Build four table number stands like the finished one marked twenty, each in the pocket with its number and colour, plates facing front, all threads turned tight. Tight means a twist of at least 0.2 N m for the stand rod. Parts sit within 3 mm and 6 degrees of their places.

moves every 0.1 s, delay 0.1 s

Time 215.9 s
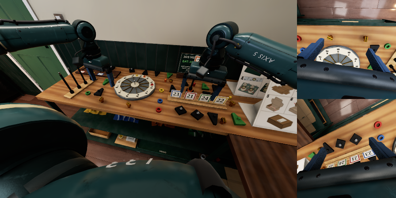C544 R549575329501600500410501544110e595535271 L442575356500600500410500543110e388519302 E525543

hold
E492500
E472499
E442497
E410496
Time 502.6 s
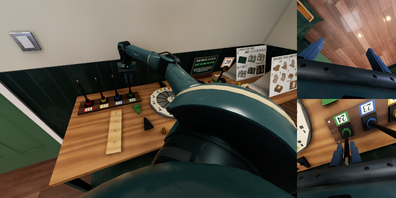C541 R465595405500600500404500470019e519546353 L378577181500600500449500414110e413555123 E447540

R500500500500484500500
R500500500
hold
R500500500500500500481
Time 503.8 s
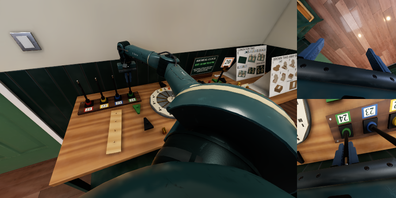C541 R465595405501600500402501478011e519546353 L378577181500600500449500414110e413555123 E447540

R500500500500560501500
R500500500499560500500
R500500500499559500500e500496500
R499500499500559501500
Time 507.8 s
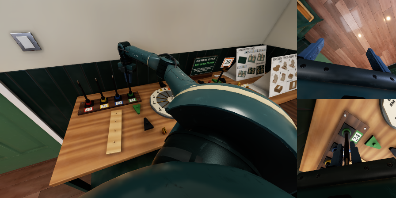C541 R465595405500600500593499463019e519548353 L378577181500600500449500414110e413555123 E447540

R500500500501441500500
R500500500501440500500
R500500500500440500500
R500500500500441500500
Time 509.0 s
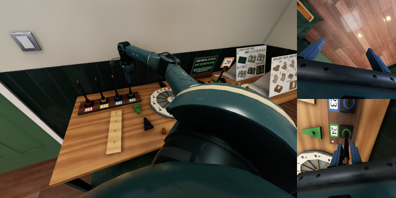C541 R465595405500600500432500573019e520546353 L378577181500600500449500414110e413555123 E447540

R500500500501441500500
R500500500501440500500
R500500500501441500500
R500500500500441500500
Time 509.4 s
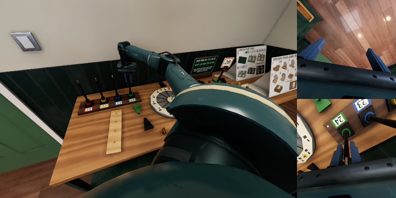C541 R465595405500600500400500492019e520546353 L378577181500600500449500414110e413555123 E447540

R500500500500450500500
R500501500500472500500
hold
hold
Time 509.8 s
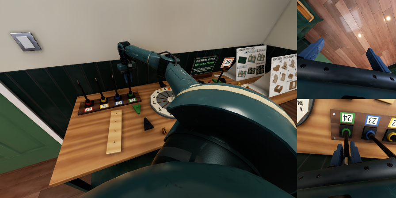C541 R465595405500600500421500439019e520546353 L378577181500600500449500414110e413555123 E447540

R500500500
R500500500500500500481
hold
hold
hold
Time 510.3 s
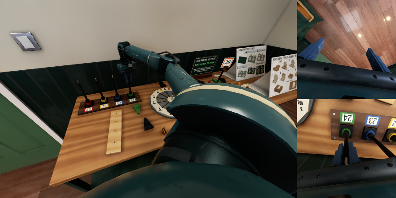C541 R465595405500600500421500439012e519546353 L378577181500600500449500414110e413555123 E447540

R500500500500509500500
R500500500500532500500
R500500500499552500500
R500500500499558500500
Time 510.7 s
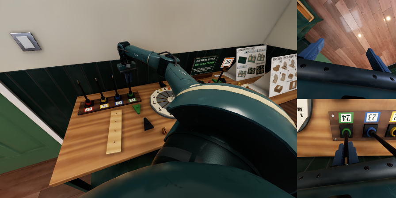C541 R465595405501600500409501458011e519546353 L378577181500600500449500414110e413555123 E447540

R500500500499559501500
R500500500499560501500
R500500500499560500500
R499500499499560500500
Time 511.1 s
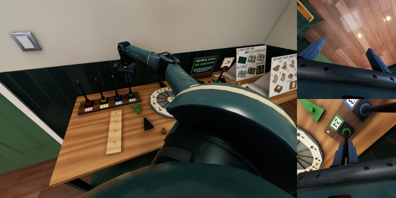C541 R465595405501600500410501543011e519546353 L378577181500600500449500414110e413555123 E447540

R499500499500559500500
R499500500500559501500
R499500500499560501500
R499500500499559501500
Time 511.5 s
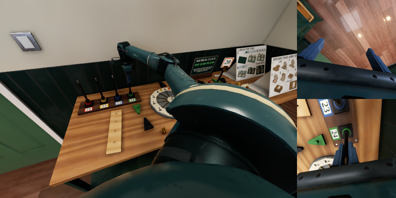C541 R465595405501600500478500598011e519547353 L378577181500600500449500414110e413555123 E447540

R499500500500559501500
R499500500500559501500
R499500500500559501500
R499500501500560501500
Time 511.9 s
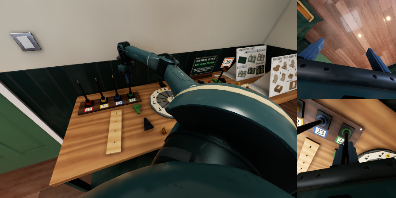C541 R465595405501600500562499578011e519547353 L378577181500600500449500414110e413555123 E447540

R499500501500560501500e501498501
R499500501500560501500
R500500501500559501500
R500500501500560501500
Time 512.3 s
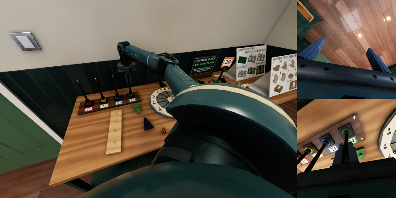C541 R465595405501600499600499500011e519547353 L378577181500600500449500414110e413555123 E447540

R500500501500560500500
R500500501500560500500
R500500500500559500500
R500500500500559500500
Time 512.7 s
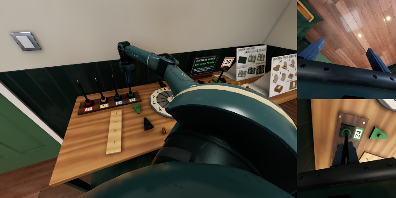C541 R465595405500600500562499421011e519548353 L378577181500600500449500414110e413555123 E447540

R500500501500559500500
R500499501499559500500
R500499500500550500500
R500500500500527500500
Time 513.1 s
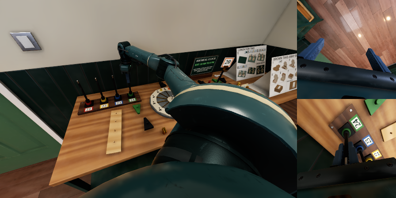C541 R465595405500600500477500403011e519548353 L378577181500600500449500414110e413555123 E447540

R500499500500508500500
hold
hold
R500499500500500500510
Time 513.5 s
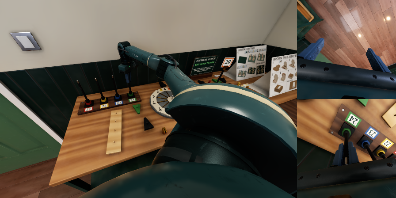C541 R465595405500600500455500411011e519549353 L378577181500600500449500414110e413555123 E447540

R500499500500500500508
hold
hold
R500501500500491500500
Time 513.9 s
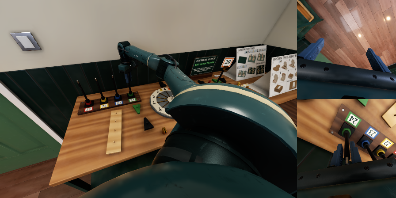C541 R465595405500600500455500411019e519548353 L378577181500600500449500414110e413555123 E447540

R500501500500469501500
R500500500500450501500
R500500500501444500500
R500500499501443500500
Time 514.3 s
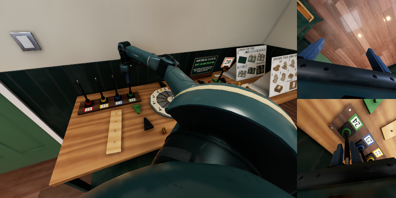C541 R465595405500600500495500400019e519548353 L378577181500600500449500414110e413555123 E447540

R500500500501442500500
R500499500501443500500
R500500500500443500500
R500500500500442500500
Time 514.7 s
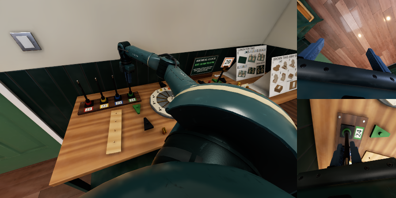C541 R465595405500600500573500431019e519548353 L378577181500600500449500414110e413555123 E447540

R500500500501442500500
R500500500501442501500
R500500500500442501500
R500500500500443500500
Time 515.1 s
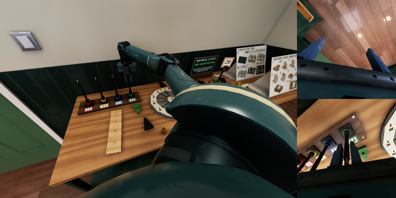C541 R465595405500600500599500512019e519547353 L378577181500600500449500414110e413555123 E447540

R500500500501443500500
R500500500501442500500
R501500500501443500500
R500500500500443500500
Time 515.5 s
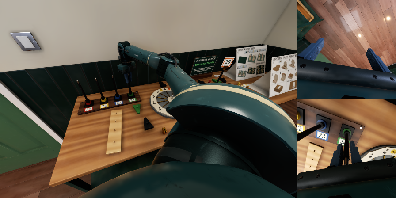C541 R465595405500600500555500584019e519547353 L378577181500600500449500414110e413555123 E447540

R500500501500443500500
R500500500500442501500
R500500500500442501500
R500500500501443500500
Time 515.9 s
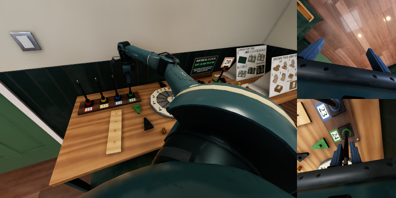C541 R465595405500600500472500596019e519546353 L378577181500600500449500414110e413555123 E447540

R499500500501443500500
R500500500500442500500
R500500500500442500500
R500500500501443501500
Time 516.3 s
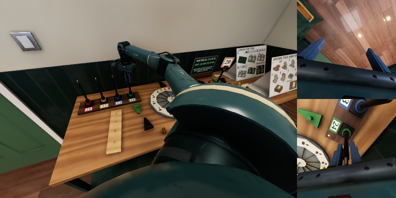C541 R465595405501600500408501540019e519546353 L378577181500600500449500414110e413555123 E447540

R500500500501442501500
R501500500500452500500
R500500500500474500500
hold
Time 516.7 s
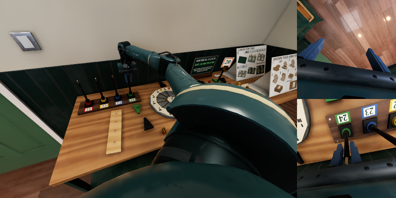C541 R465595405500600500408500461019e520546353 L378577181500600500449500414110e413555123 E447540

R500500500500499500500
hold
hold
R500500500500500500481
hold
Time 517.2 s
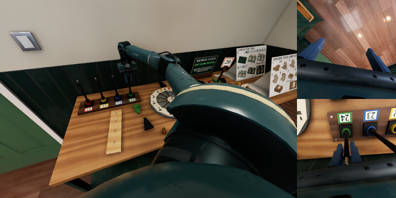C541 R465595405500600500411500455019e520546353 L378577181500600500449500414110e413555123 E447540

hold
hold
R500500500500509500500
R500500500499530500500
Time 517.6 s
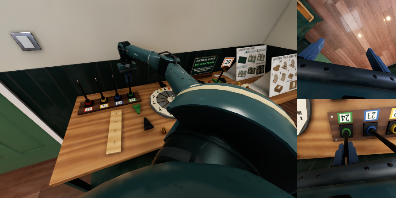C541 R465595405500600500411500454011e520546353 L378577181500600500449500414110e413555123 E447540

R500500500499547500500
R500500499499554500500
R500500499499554500500
R500500500499554501500
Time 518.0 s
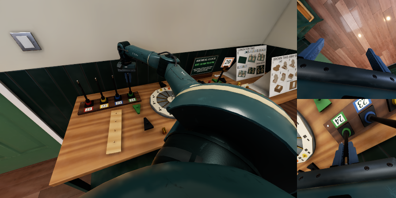C541 R465595405501600501401501513011e519546353 L378577181500600500449500414110e413555123 E447540

R499500500499555501500
R499500500499555501500
R499500500499554501500
R499500500499554501500
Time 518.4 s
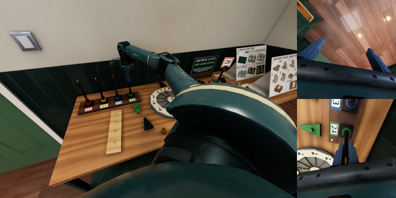C541 R465595405501600500442501582011e519546353 L378577181500600500449500414110e413555123 E447540

R499500500499554501500
R499500500500555501500
R499500500500555501500
R499500500500555501500e504497500
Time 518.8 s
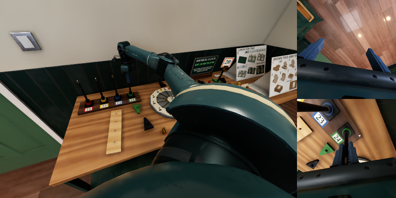C541 R465595405501600500520500598011e519547353 L378577181500600500449500414110e413555123 E447540

R499500500500546501500
R499500501500524501500
R499500501500507501500
hold
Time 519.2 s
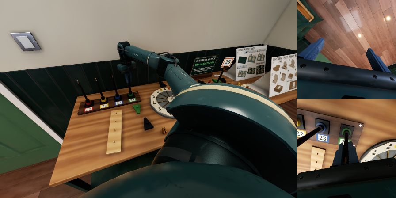C541 R465595405501600500574499568011e519546353 L378577181500600500449500414110e413555123 E447540

hold
R499500500501500501537
hold
R500500501500500501500
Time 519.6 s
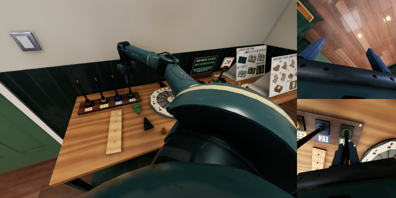C541 R465595405501600500574499567018e519546353 L378577181500600500449500414110e413555123 E447540

hold
hold
hold
hold
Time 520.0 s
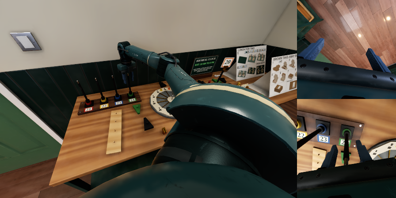C541 R465595405500600500574500567048e519546353 L378577181500600500449500414110e413555123 E447540

hold
R500501501503500503500
R499501502509500508500
R498502504516501514500
R497502506522501520500
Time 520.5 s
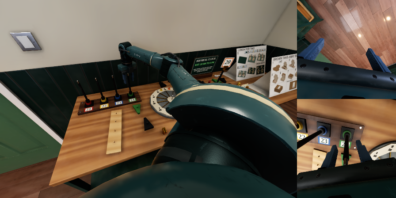C541 R465596405495600506574500567048e525547354 L378577181500600500449500414110e414555123 E447540

R497504506526501524500
R498511504528500525500
R498516501526500523500
R498517499521499520500
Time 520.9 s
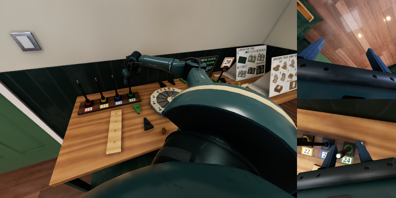C541 R464599408464584542575499566048e550551350 L378577181500600500449500414110e413555123 E447540

R499518499517499517500
R500524499511499511500
R499531499
R499531500
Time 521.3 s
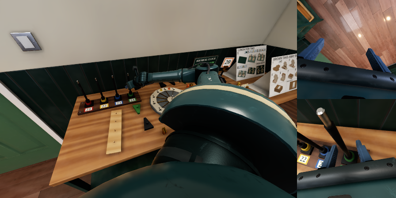C541 R464607407446560560574500567048e560553347 L378577181500600500449500414110e413555123 E447540

R500527501
R500517500
hold
hold
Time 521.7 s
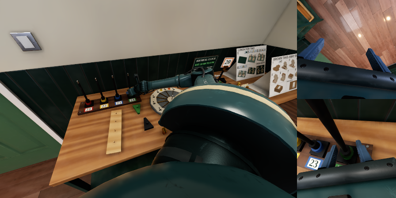C541 R463619406446559560574500567048e557557347 L378577181500600500449500414110e413555123 E447540

R500500499500500500461
R499500497
hold
R500500499
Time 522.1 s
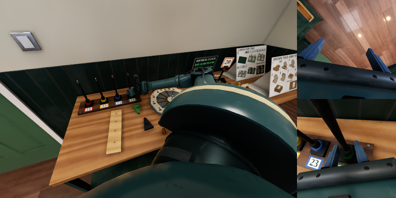C541 R463619406446559560574500567034e557558347 L378577181500600500449500414110e413555123 E447540

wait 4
R501501500
hold
hold
R501501500500504500500
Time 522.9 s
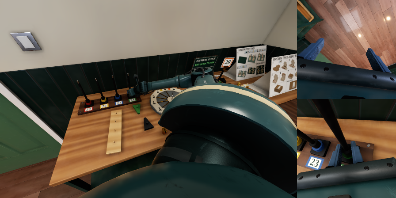C541 R463619406446559560574500567024e558558347 L378577181500600500449500414110e413555123 E447540

R501501500500507500500
R501501500500507500500
R501501500500507500500
R501501500500507500500
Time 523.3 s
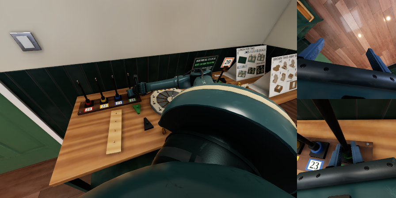C541 R464619406451559565580500560024e557559347 L378577181500600500449500414110e413555123 E447540

R501501500500507500500
R501501500500507500500
R501501500500508500500
R501501500500508500500
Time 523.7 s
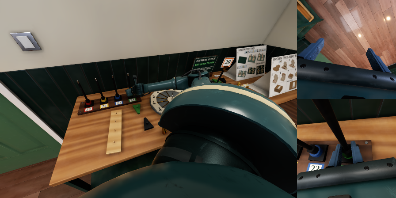C541 R464619406458558570586500551024e555560347 L378577181500600500449500414110e413555123 E447540

R501501500500507500500
R501502500499507500500
R501502499499507500500e492502502
R501502499500507500500
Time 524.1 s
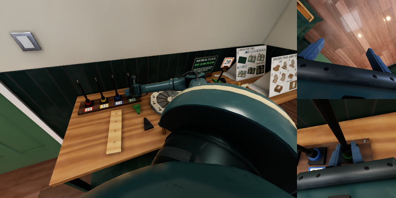C541 R464619406467559574591500541024e552562348 L378577181500600500449500414110e413555123 E447540

R501502500500507500500
R501502500499507500500e491502502
R501502500499508500500
R501502499499508500500
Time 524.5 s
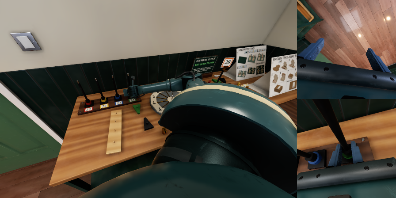C541 R464619406475558577595500531024e549563349 L378577181500600500449500414110e413555123 E447540

R501502499499507500500
R501502499499507500500
R501502499499507500500
R501502499499508500500
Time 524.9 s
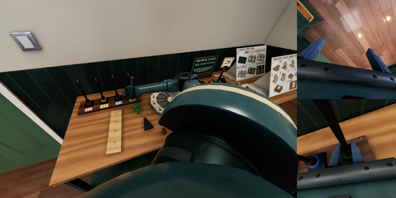C541 R465619406483558580598500520024e545565349 L378577181500600500449500414110e413555123 E447540

R501502499499508500500
R501502499499507500500e489500502
R501502499499506500500
R500502499499504500500
